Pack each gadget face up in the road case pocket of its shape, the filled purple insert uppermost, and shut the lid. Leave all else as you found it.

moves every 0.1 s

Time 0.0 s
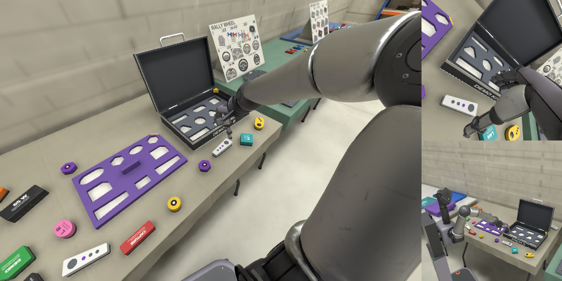C547 R509599358500600500457500590081t513490603i518589604m503590605r489590602e541514279 E474547

R499499499
R499500499
hold
Re500496504
Re500492507
Re500489510
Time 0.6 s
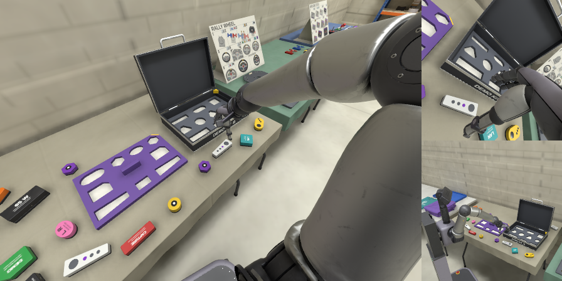C547 R509601358500600500457500590081t513490603i518589604m503590605r489590602e541515280 E474547

Re500487511
Re500486513
Re500485515
R500500500e500483516
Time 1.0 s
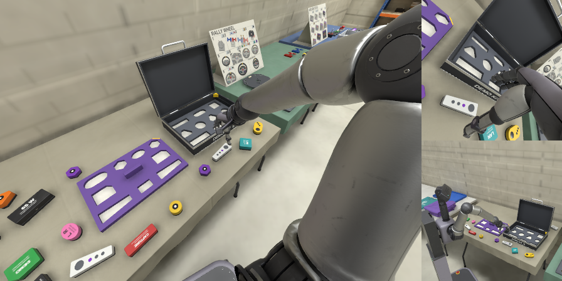C547 R509608358500600500457500590081t513490603i518589604m503590605r489590602e541517284 E474547

Re500483518
Re500483518
R499500499e500484518
Re500485518
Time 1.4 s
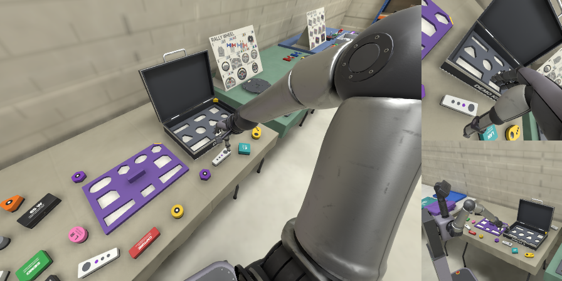C547 R510617358500600500457500590081t513490603i518589604m503590605r489590602e541520289 E474547

Re500485518
Re500486518
Re500486518
Re500487518
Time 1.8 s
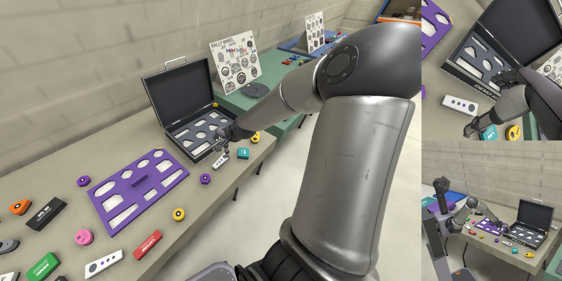C547 R509625358500600500457500590081t513490603i518589604m503590605r489590602e541523295 E474547

Re500489516
Re500491513
R500498499e501493510
Re501494508
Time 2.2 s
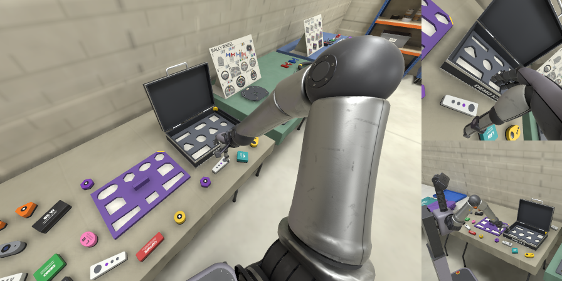C547 R510632357500600500457500590081t513490603i518589604m503590605r489590602e541528300 E474547

hold
R499499499
hold
hold
E501501
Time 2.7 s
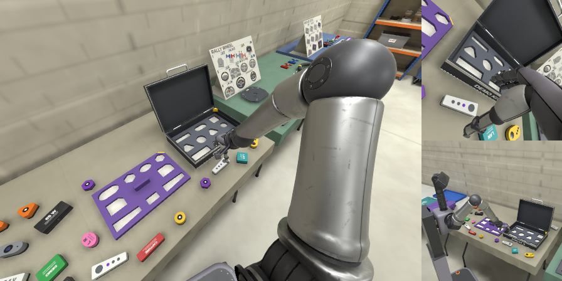C547 R509634357500600500457500590081t513490603i518589604m503590605r489590602e541528301 E474547

E514513
E534531
E548544
E543539
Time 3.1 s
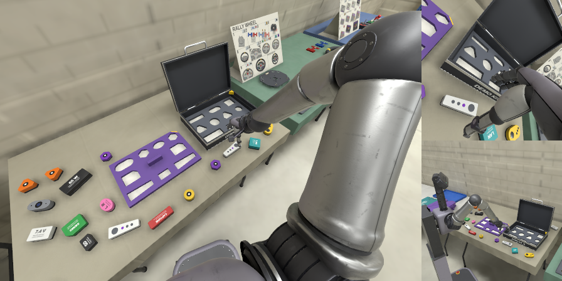C554 R526632356500600500469500595081t513490603i518589604m503590605r489590602e550526296 E482554

hold
hold
hold
hold
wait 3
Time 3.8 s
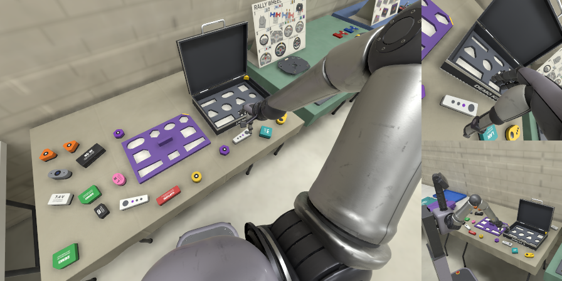C557 R534631355500600500476500597081t513490603i518589604m503590605r489590602e554525293 E486557

hold
Ri501500500r500491501
Rm501500500r500464495
Ri502500500m502500500r502446473
Rr502456456
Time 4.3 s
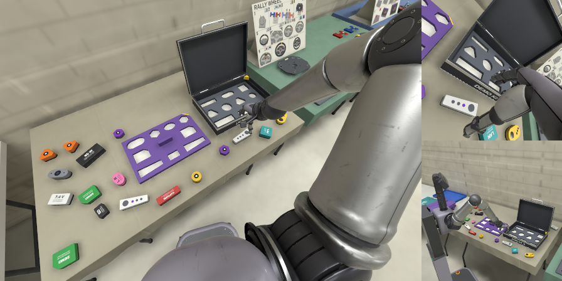C557 R534631355500600500476500597081t513490603i519589604m504590605r489555597e554525293 E486557

Rr502479463
Rr501496480
Rr501498493
Rt500501500i500499500m500499500r500500495
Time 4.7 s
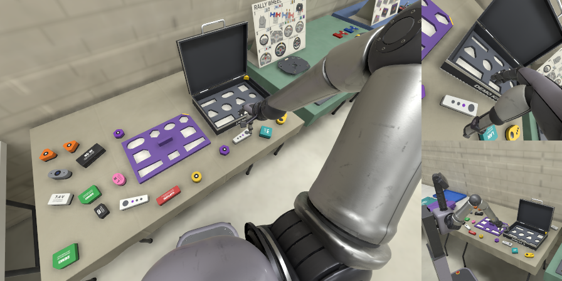C557 R534631355500600500476500597081t513489603i520589604m505590605r492533558e554525293 E486557

R496501505500499500500t500509501i500492501m500491500
R490505513500497500500t500511501m500488500
R480511525500493500500t500508501i500493501
R471516538500490500500t500505500i500495500
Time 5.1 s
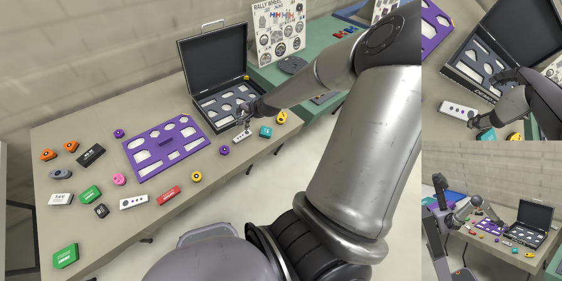C557 R531633360500600500471500596067t513499604i520580606m505578605r491534556e553527296 E486557

R464520547500488500500t500506500
R461523553501487500500t500515501i500493501m500494500r500500498
R459523554501486500500t499500500i500499500m500499500r500501500
R460523553501486500500t500496500r500500501
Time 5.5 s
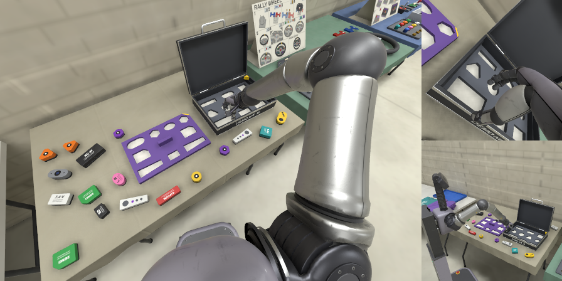C557 R518640377500600499457501590056t512507605i520575606m505575605r491534555e549540307 E486557

R466519545501488500500r500500501
R473515535501491500500
R483509523501494500500m500501500
R490504512
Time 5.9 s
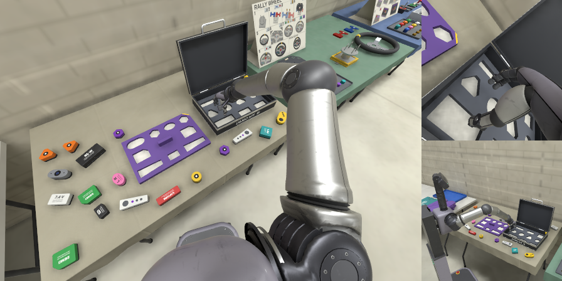C557 R510645388501600500448501586063t513501605i520577605m505577605r491534556e545555314 E486557

R496501504
hold
hold
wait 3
R498498498
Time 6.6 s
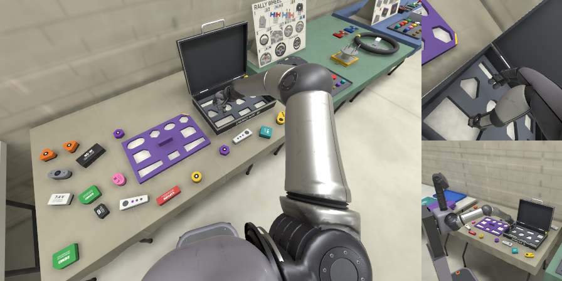C557 R510646389500600500448500585063t513501605i520577605m505577605r491534556e544557315 E486557

hold
hold
R499498499
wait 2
B500500501
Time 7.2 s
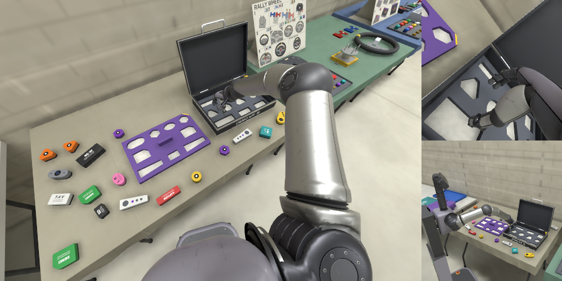C557 R509645389500600500448500585063t513501605i520577605m505577605r491534556e544556315 E486557

B502501506
B505502514
B509503524
B512504534
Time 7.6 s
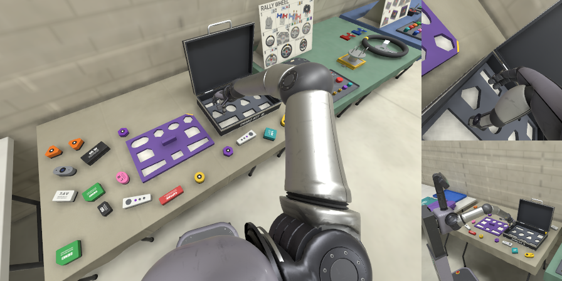C557 R509645389500600500448500585063t513501605i520577605m505577605r491534556e544556315 E486557

B515506543
B518507551
B521508558
B523509565
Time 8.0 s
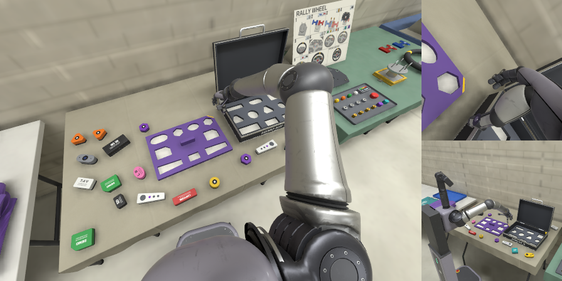C557 R509645389500600500448500585063t513501605i520577605m505577605r491534556e541556317 E486557

B525510571
B526511575
B527512579
B528512581
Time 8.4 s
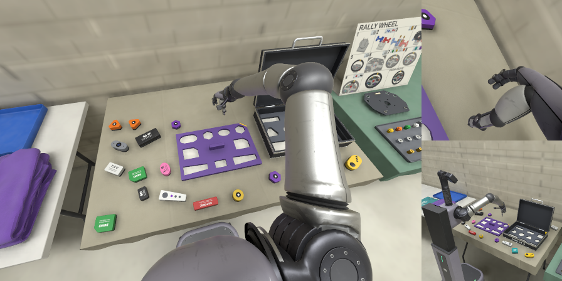C557 R509645389500600500448500585063t513501605i520577605m505577605r491534556e540556317 E486557

B528512582
B528512582
B528512581
B527511578
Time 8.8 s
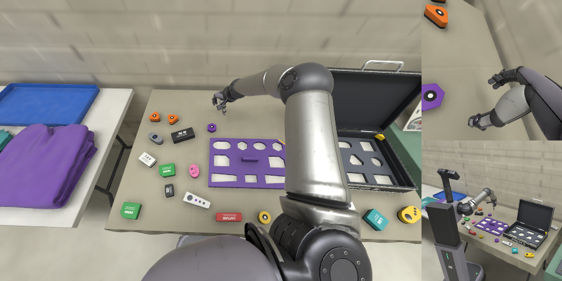C557 R509645389500600500448500585063t513501605i520577605m505577605r491534556e544556315 E486557

B526511574
B524510569
B522509564
B520508557
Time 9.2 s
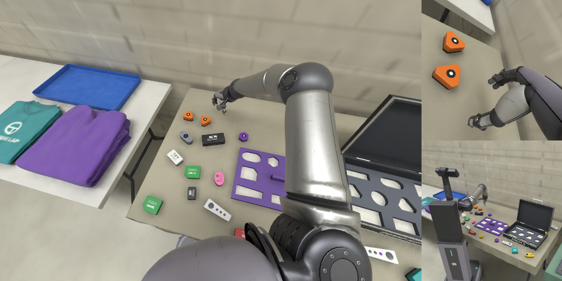C557 R509645388501600500448500585063t513501605i520577605m505577605r491534556e541556316 E486557

B517507549
B514505541
B511504532
B508503522
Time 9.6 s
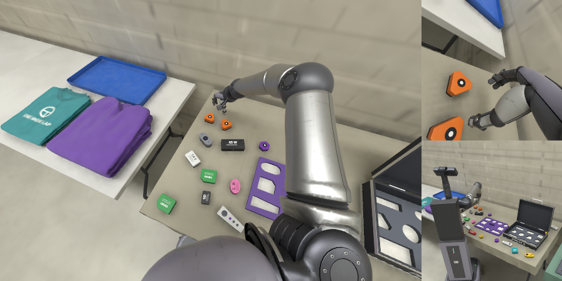C557 R510645388501600500448500585063t513501605i520577605m505577605r491534556e543556315 E486557

B504501512
hold
hold
hold
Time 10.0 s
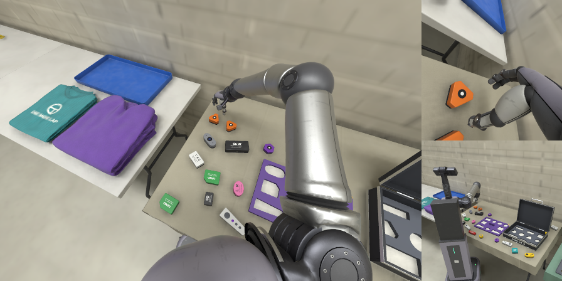C557 R509645389500600500448500585063t513501605i520577605m505577605r491534556e544556315 E486557

hold
hold
R496509498
R492519498500499500500
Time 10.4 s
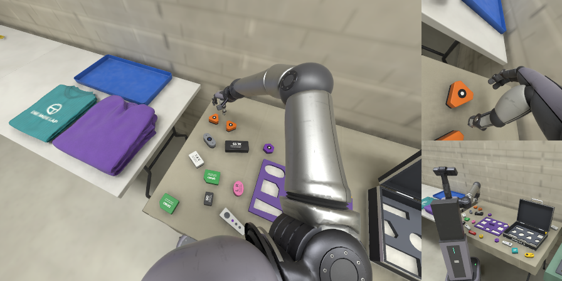C557 R509646389500600500448500585063t513501605i520577605m505577605r491534556e544556315 E486557

R486533497500498500500
R484541497500497500500
R486541497
R491534498
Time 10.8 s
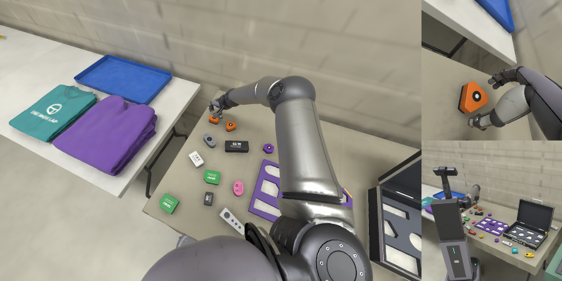C557 R505656388500600500446500584063t513501605i520577605m505577605r491534556e541566317 E486557

R495521498
R498510499
R499503499
hold
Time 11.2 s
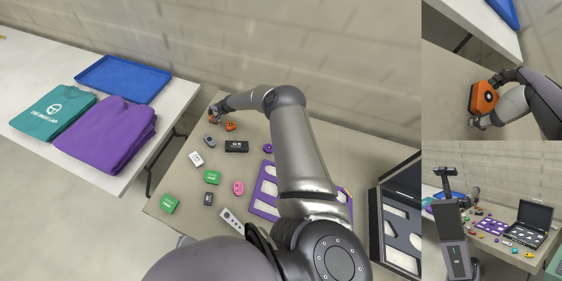C557 R504663388500600500445500584063t513501605i520577605m505577605r491534556e540571318 E486557

hold
hold
Rt500504500i500496500m500495500
hold
Ri500496500m500495500
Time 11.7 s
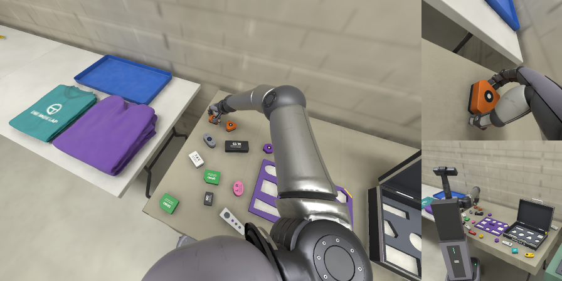C557 R504664388500600500445500584058t513504605i520574605m505574605r491534556e540571318 E486557

Rt500504500i500496500m500495500
Rt500504500i500495500m500495500
Rm500495500
Rt500504500i500495500m500495500
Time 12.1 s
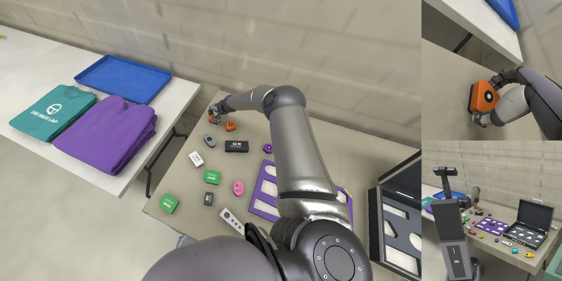C557 R504664388500600500445500584049t513507605i520569605m505569605r491534556e540571318 E486557

Rt500499500i500495500m500499500
Ri500498500
Rt500506499m500497499r500500499
Rt501515499i500496500m500494499r500500497
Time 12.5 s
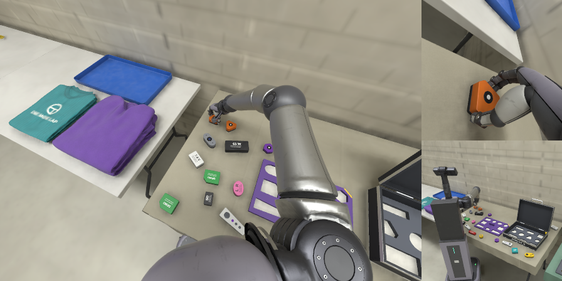C557 R504664388500600500445500584048t513506605i520567606m505567605r491534555e540571318 E486557

Rt501519498i499493499m500491498
Ri499492499
Rt501518498i499490499m500489498r500500498
Rr500500498
Rr500500498
Rr500500498
hold
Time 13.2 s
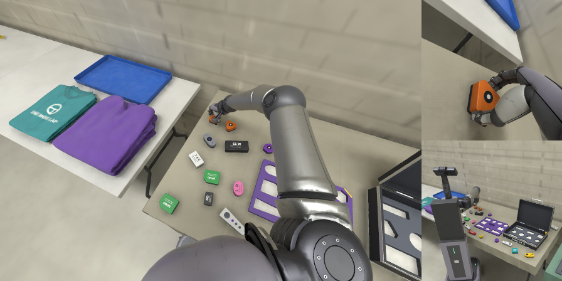C557 R504664388500600500445500584045t513509605i520566606m505566605r491534550e540571318 E486557

R499492499r500501498
R499479499
R501460497500498500500
R505441494501493501500r500501498
